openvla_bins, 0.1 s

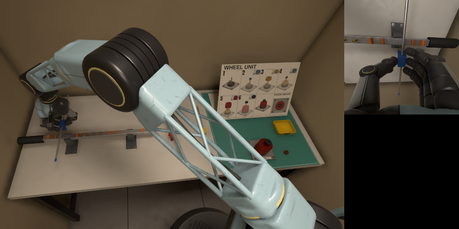R -477 33 907, -18 52 83, -97 3 -22, 19, tips 0 -22 176, 30 17 177, 0 20 179, -30 15 177. Base. Camera 929, 8 -58 -81

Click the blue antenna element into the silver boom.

125 131 126 128 127 129 6 128 128 128 128 128 128 128 128 128 128 128 128 128 128 128
